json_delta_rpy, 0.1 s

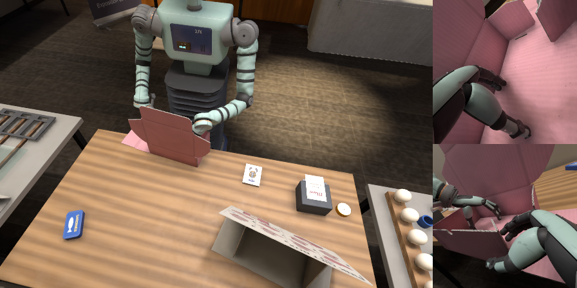R 325 -85 822, 0 93 -37, 100 0 0, 43, tips 12 12 104, 18 68 105, 3 66 105. L 442 36 794, 1 -1 -100, -61 79 -2, 74, tips 13 4 104, 18 -82 105, 3 -83 105. Base. Camera 1068 286 1689, -62 -9 -78, -19 98 4

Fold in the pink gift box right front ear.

{"right": {"position": {"x": 0.0, "y": 2.5, "z": 0.6}, "rotation": {"roll": 0.7, "pitch": -0.1, "yaw": -0.9}, "grip": 0.45, "thumb": {"thumb_x": 0.5, "thumb_y": 2.5, "thumb_z": 0.0}}, "left": {"grip": 0.89}}
